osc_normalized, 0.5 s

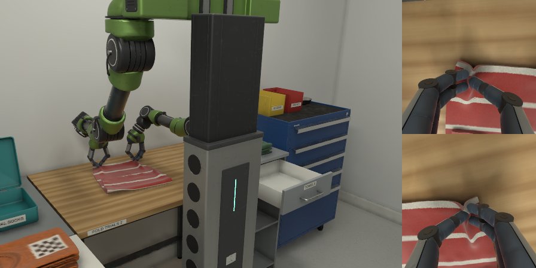R 631 -107 836, 11 -3 -99, -17 -99 1, 0, tips 0 -9 144, 12 5 146, -12 5 146. L 662 79 833, 11 -1 -99, -18 -98 -1, 0, tips 0 9 142, 12 -9 144, -12 -8 144. Base. Camera -926 799 1497, 73 -63 -28, -65 -76 3

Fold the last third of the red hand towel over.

[-0.070, 0.011, 0.090, -0.001, -0.167, 0.083, 1.00, 0.000, 0.000, 0.000, 0.000, 0.000, 0.000, 0.000, 0.000, 0.000, -0.076, 0.013, 0.090, -0.041, -0.151, 0.001, 0.99, 0.000, 0.000, 0.000, 0.000, 0.000, 0.000, 0.000, 0.000, 0.000, 0.000, 0.000, 0.000]
